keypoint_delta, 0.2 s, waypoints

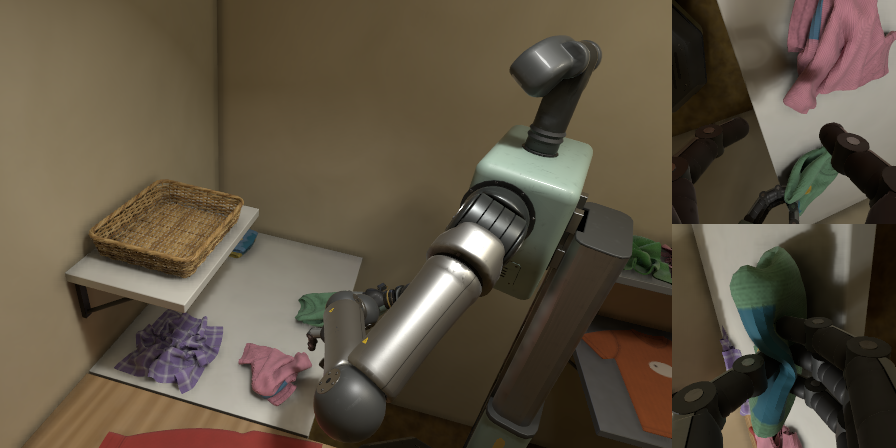R 153 987 1069, -83 51 21, 50 86 -13, 3, tips 0 -10 144, 23 4 144, 0 10 148, -23 3 145. L 84 879 773, -24 93 28, -83 -35 43, 51, tips 0 35 145, 23 -102 129, 0 -33 147, -23 -102 129. Base. Camera 1833, 7 53 84, 99 -13 0

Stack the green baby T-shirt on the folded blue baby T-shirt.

R480485503508510506504502507t500512495i500499499m500488496r500496498 L500500500503501498496498501t500500500i500500499m500499500r500500500 B501500500
